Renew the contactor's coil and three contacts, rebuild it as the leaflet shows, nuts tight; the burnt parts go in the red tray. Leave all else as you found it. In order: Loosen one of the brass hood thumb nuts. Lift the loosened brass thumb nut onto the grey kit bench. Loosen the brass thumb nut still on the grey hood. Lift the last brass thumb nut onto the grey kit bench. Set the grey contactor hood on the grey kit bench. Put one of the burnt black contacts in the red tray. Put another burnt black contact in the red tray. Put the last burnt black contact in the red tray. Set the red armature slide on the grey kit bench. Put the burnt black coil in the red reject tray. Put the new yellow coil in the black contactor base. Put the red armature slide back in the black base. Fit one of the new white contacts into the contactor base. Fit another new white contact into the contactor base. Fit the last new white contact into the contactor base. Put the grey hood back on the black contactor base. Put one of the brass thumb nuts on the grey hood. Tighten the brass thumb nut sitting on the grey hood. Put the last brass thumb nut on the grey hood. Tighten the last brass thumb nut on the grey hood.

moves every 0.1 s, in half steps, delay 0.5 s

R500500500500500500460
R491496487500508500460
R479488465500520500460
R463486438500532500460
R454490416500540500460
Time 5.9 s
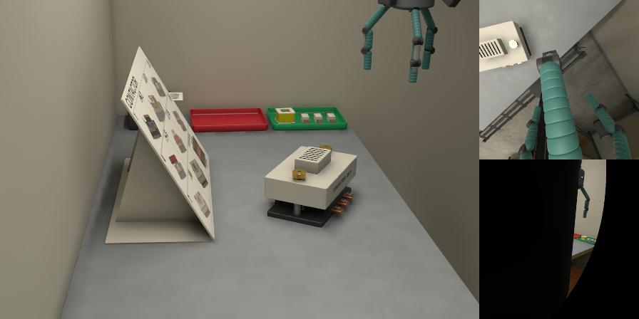C521 R586584597500600500492500600128e611477555

R450494405500546500460
R452496402498548499460
R455498399498550499460
R458500398498550499460
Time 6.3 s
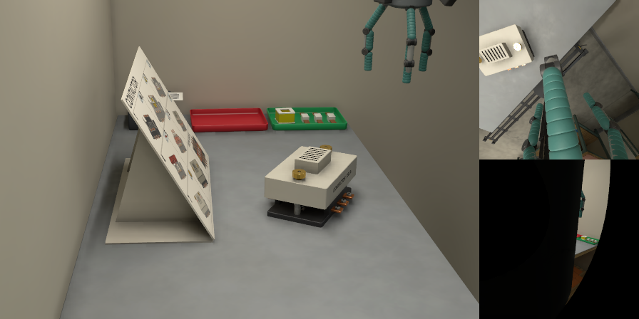C521 R583583593500600500502500600111e610476553

R460500394498550499463
R462502393500550500500
R466504395500548500500
R471506393497550501500
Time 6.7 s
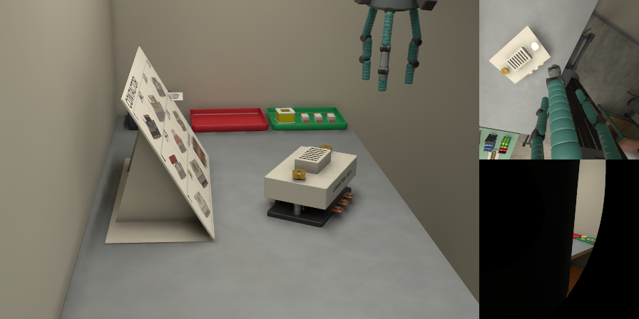C521 R572581572500600500536500593075e605473539

R476508393497550501500
R478508392500550500500
R479510390500550500500
R485512388498550499500
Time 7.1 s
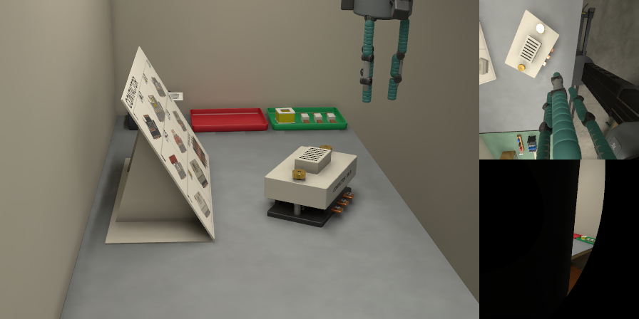C521 R563582550500600501568499574039e601472524

R489514388497550501500
R493514390499550502500
R496518392500550500500
R498520393500550500500
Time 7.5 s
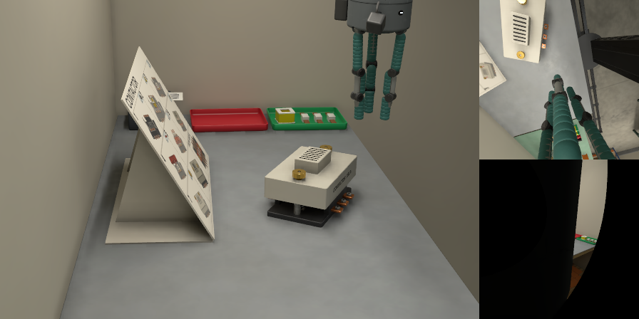C521 R557583526500600501590499544034e599471510

R503524393500550500500
R507526393497550501500
R509530393497550501500
R510534396500550500500
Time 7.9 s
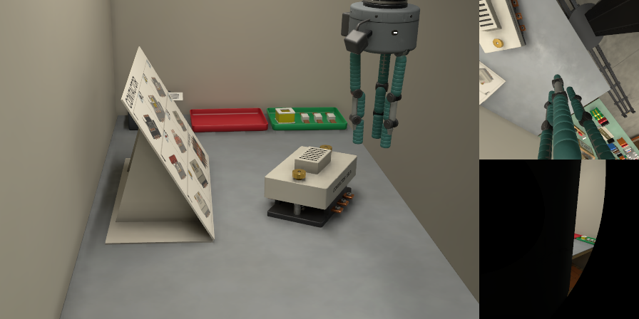C521 R554587502500600501600500508034e596471496

R512542401500548500500
R514550411499546502500
R512552433499540502500
R509552458499530502500
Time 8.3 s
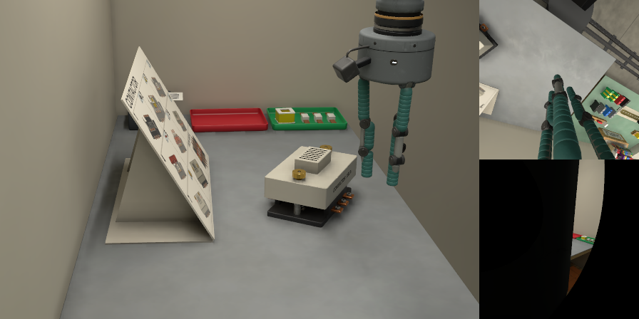C521 R555592479500600500596500471034e592472481

R503540479497518501500
hold
hold
hold
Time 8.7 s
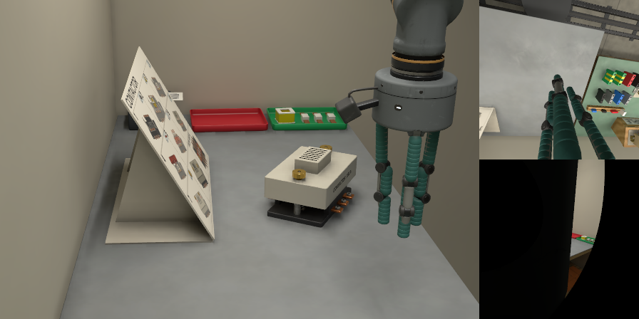C521 R557602458501600501580500440034e586476466

hold
B500498500
B500492500
B500484500
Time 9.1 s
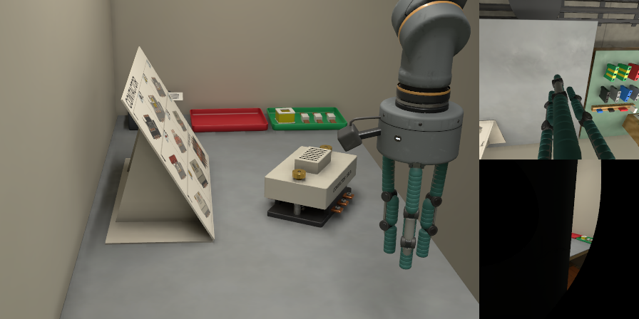C521 R558609454500600500573500432034e580480460

R500500504500500500500 B500475500
R500500504 B500467500
B500459501
B500453501
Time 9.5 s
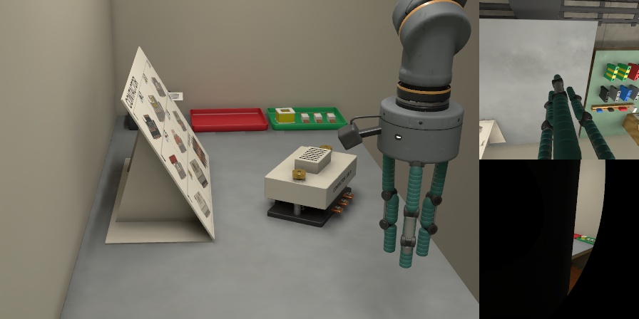C521 R558609455500600500573500432034e580480460

B500448500
B500443500
B500438501
B500435501
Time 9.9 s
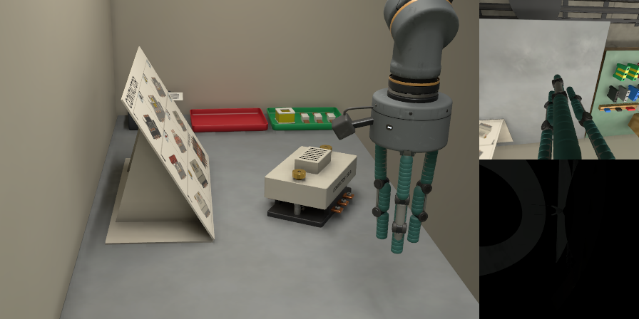C521 R557609466500600500573500432034e579480470

B499431500
B499429500
B500429501
B500430501
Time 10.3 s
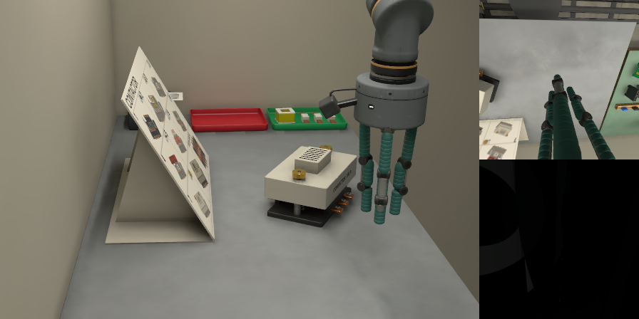C521 R555609490500600500573500432034e577480492

B500431500
B500433500
B499435501
B499440501
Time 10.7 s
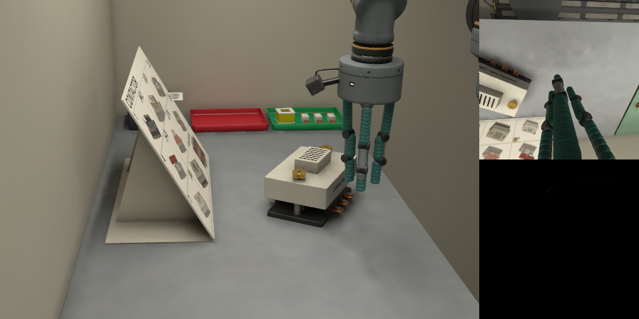C521 R553608520500600500573500432034e575480521

B500445500
B500450500
B500457500
B500464501
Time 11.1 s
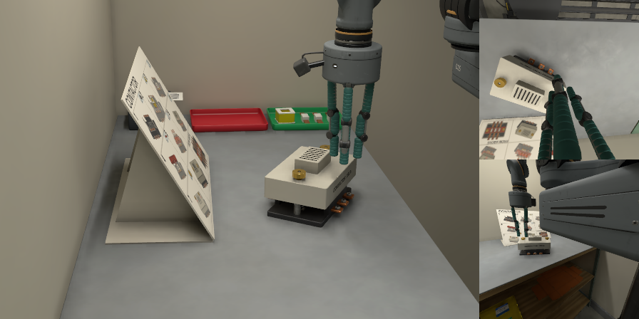C521 R551609549500600500573500432034e573480551

B499471501
B499478500
B500486500
hold
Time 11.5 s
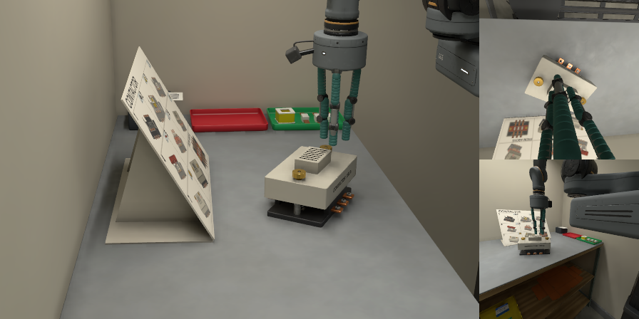C521 R549609573500600500574500432034e571480576

hold
hold
hold
hold
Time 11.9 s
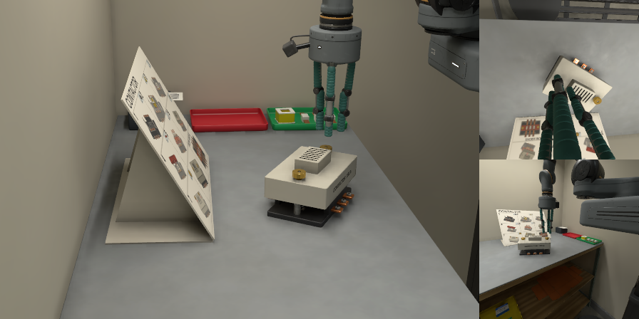C521 R548608584500600500574500432034e570480589

hold
hold
hold
E507500
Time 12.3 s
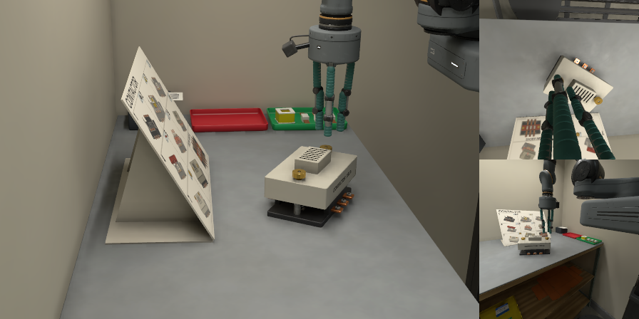C521 R548609584500600500574500432034e570480590

E528502
E560503
E594505
E621507
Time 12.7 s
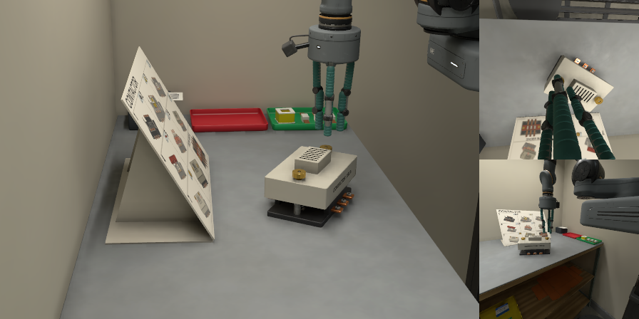C521 R548609585500600500574500432034e570480590

E639508
E644508
E636507
E615506
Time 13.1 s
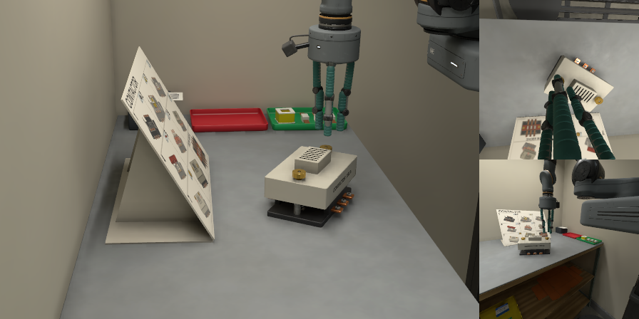C521 R548609585500600500574500432034e570480590

E584505
hold
hold
hold
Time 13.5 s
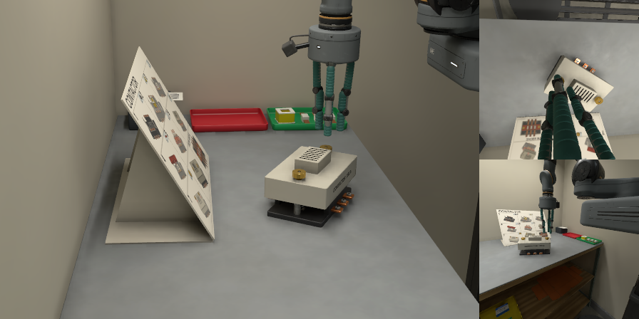C521 R548609585500600500574500432034e570480590

hold
hold
hold
hold
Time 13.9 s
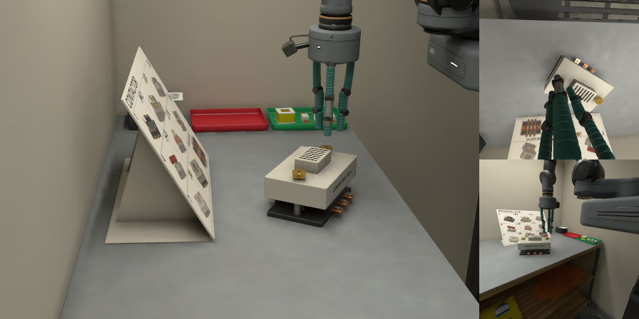C521 R548609585500600500574500432034e570480590

R498522496
R494544492
R494550494e466538479
R498542498
R504522500
R500506502
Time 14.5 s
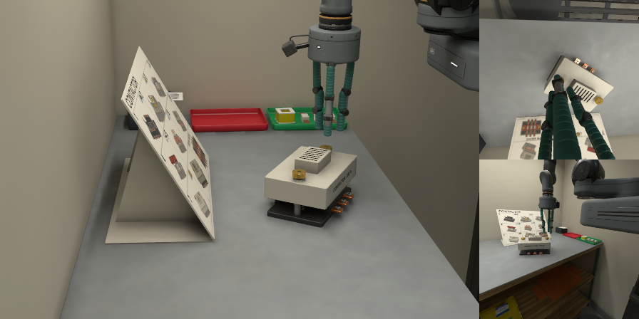C521 R548609585500600500574500432034e570480590

hold
hold
R500500498500494500483
R500500498500486500500
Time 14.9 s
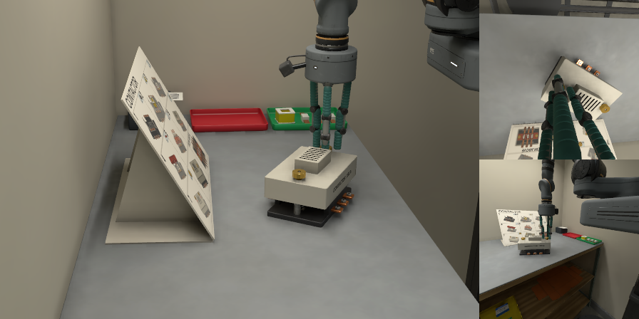C521 R547619583501600500574500432034e562487587

R500500500500472500500e508502498
R500500500500456500500
R500500498500428502500
R500500498500404502500
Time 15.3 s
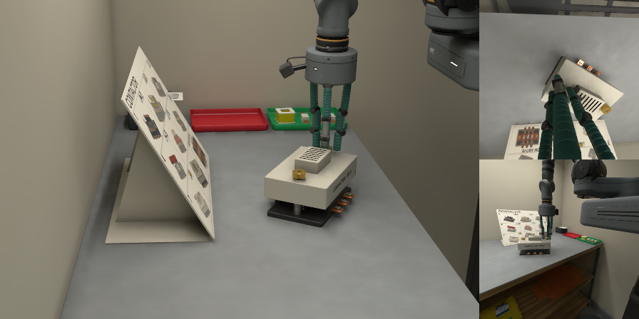C521 R547619584500600500574500433034e562488587

R500500498500390500492
R500500498500384500500
R500500498500380500500
R502500498500380500500
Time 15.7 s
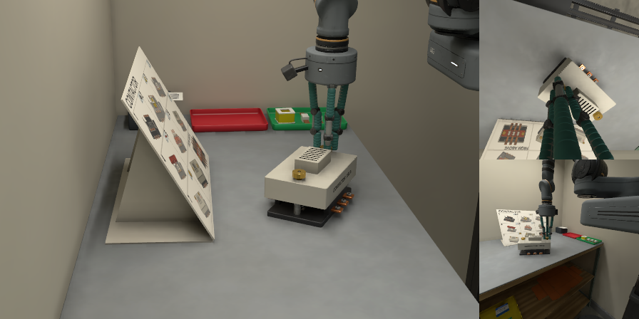C521 R547619584500600500589500454024e562488586

R502500498500382500500
R502500498500382500500
R502500500500382498500
R502498500500380498500
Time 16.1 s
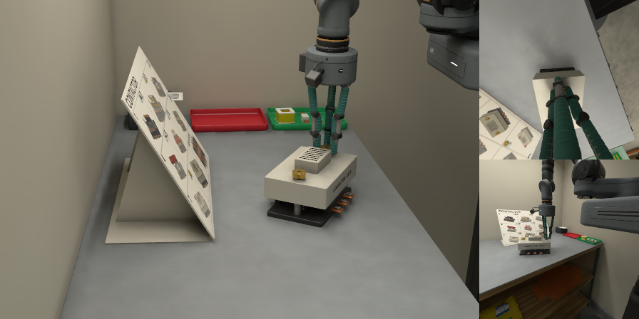C521 R547619584500600500594500535024e560488587

R502498500500380498500
R502498500500382498500
R502498500500382498500
R502498500500382498500
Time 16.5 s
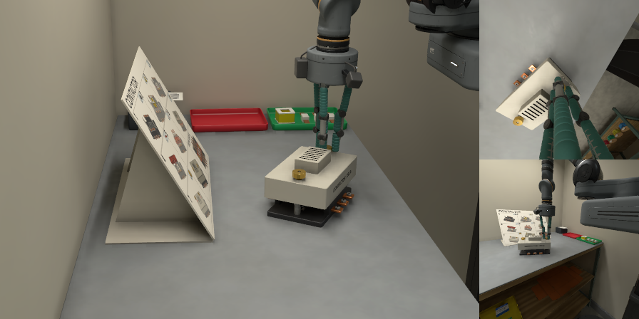C521 R547619584499600500532500595023e558487587

R500498500500382498500e500502510
R500498500500380498500
R500498500500380500500
R500498500500380500500
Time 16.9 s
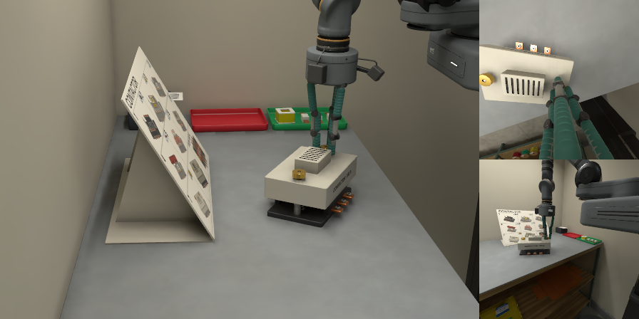C521 R547619584499600500446500584024e558487588

R500498500500382500500
R500498500500380500500
R500498500500380500500
R500498500500380500500
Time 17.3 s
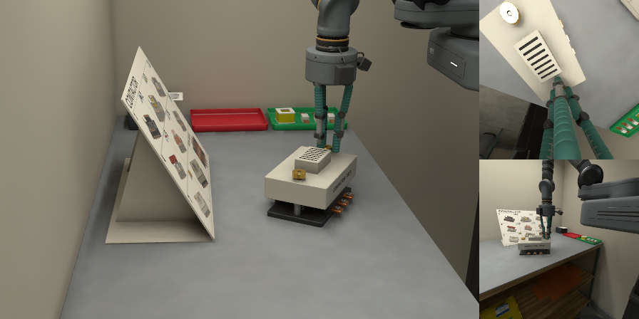C521 R547619584500600500401500511023e558487590

R500498498500382500500
R500498498500386500500e512504520
R500498498500422500500
R500498498498468500500
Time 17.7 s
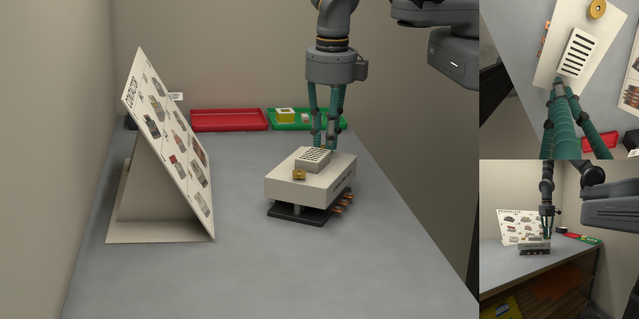C521 R547619584500600500430500429023e558487592

hold
hold
R500498498500516502510
R500498498500536500508
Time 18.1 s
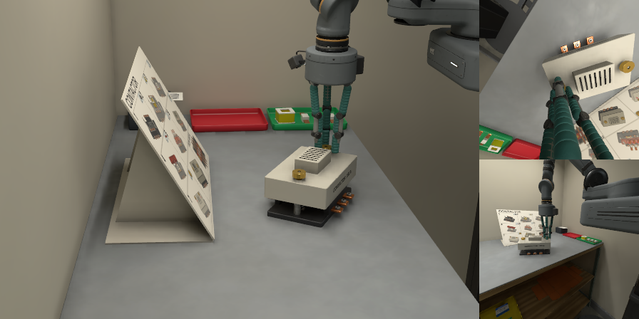C521 R547619584500600501506501400024e560488594

R500500498498572500500
R500500502500604500500
R500500502500616500500
R500500500500618500500
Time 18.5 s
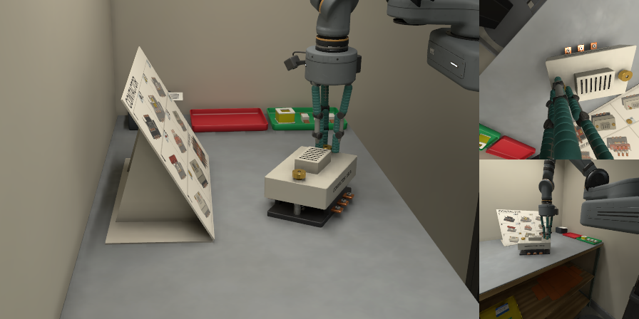C521 R547619584500600500512500401024e560488595

R502500500500620500500
R500500500500620500500e500500500
R500500500500620500500
R500500500500618500500e500502500
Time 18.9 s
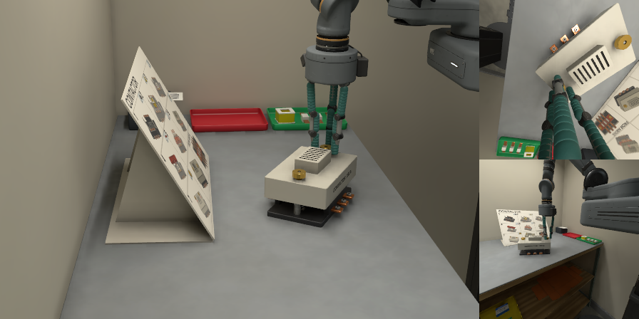C521 R547619584500600500453500411032e560488594

R500500498500620500500
R500500500500620500500e502504506
R500500500500620500500
R500500502500620500500
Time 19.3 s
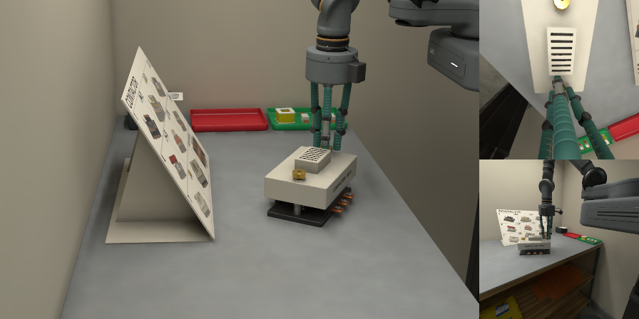C521 R547619584500600500402500481032e559488593

R500500500500620500500e500498500
R500500498500618500500
R500500500500618500500e502500504
R500500500500620500500
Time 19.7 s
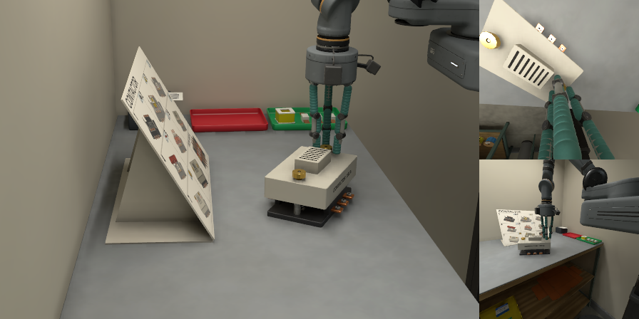C521 R547619583500600500424500565032e559488593

R500500500500620500500e502500504
R500500500500618500500
R500500500500620502500
R500500500500620502500e504498502
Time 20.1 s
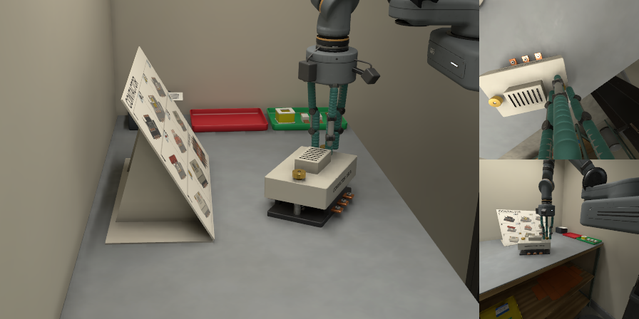C521 R547619584500600500503500600032e559488593

R500500498500620500500
R500500502500618500500
R500500502500620500500
R500500498500612500500
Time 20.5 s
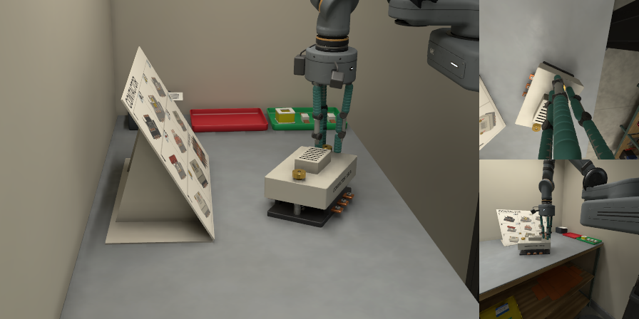C521 R547619584500600500580500560032e559488594

R502500500500570500500
R502500502500524500500
hold
hold
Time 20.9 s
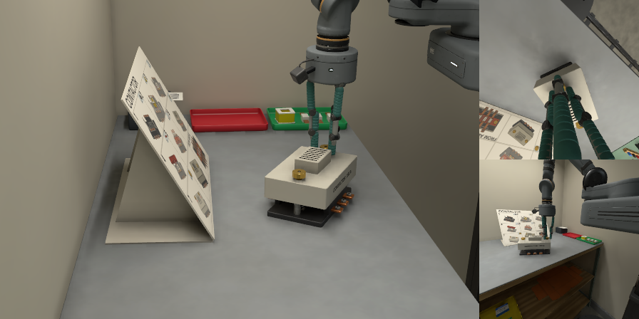C521 R547619584500600500597500475032e559488593

R498500498500484500485
R498500500500462500500
R500500500500428500500
R500500500500398500500
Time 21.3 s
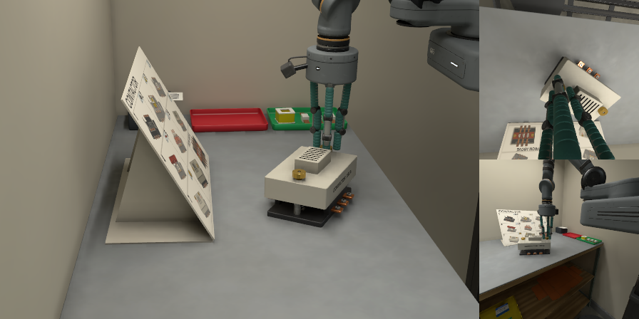C521 R547619584500600500578500437032e559487592

R500500500500384500500
R500500500500380500500
R500500500500380500492
R500500500500380500500
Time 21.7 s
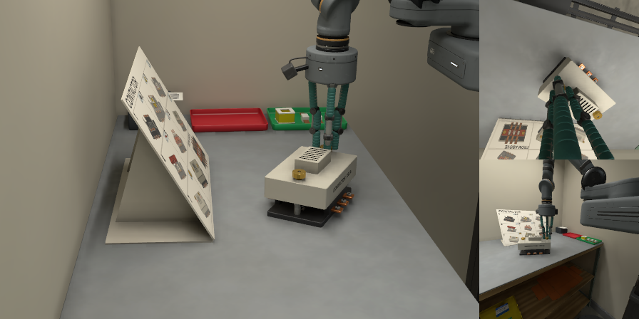C521 R547619584500600500589500454025e559488592

R500500500500380500500
R500500500500382500500
R500500500500380500500
R500500500500380500500
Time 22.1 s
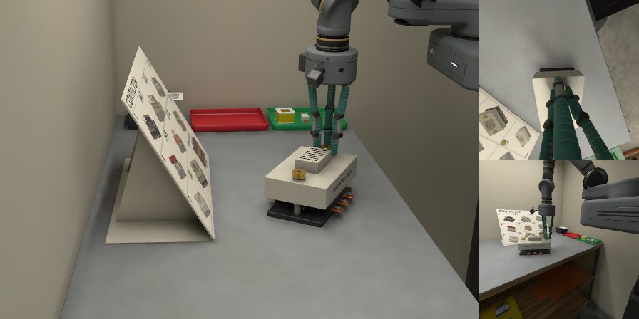C521 R547619584500600500593500538024e559488594

R500500500500382500500
R500498500500380500500e508504516
R500498500500380500500
R500498500500380500500
